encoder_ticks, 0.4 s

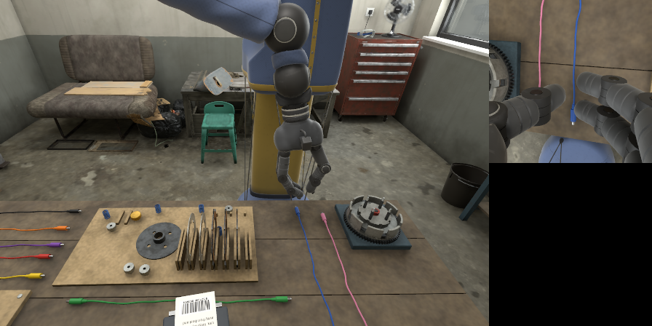R joints 105 32 -113 115 -58 -4 -101, 734 -47 170, 19 21 -96, 4 -98 -20, 9, tips 0 -16 176, 15 15 178, -15 15 178. Torso joints 731. Base. Camera 1228 -191 579, -82 -1 -57, -2 100 1
3246,2416,758,3352,1393,2005,902,9,0,-16,176,15,15,178,-15,15,178,731,0,0,2048

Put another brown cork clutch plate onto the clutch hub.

3308,2404,690,3384,1286,1910,935,9,0,-17,176,15,15,178,-15,15,178,732,0,0,2048
